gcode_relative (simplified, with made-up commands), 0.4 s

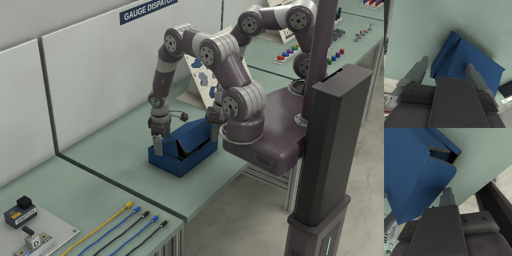R 353 -52 114, 11 15 -98, -63 -75 -19, 0. L 462 120 121, 7 -14 -99, 44 -88 16, 94. Base. Camera -661 1240 1174, 56 -64 -53, -75 -67 2

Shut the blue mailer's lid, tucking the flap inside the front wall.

T1 G91 G1 X25.9 Y1.4 Z-12.4
T2 G91 G1 X-2.9 Y-0.1 Z-4.6
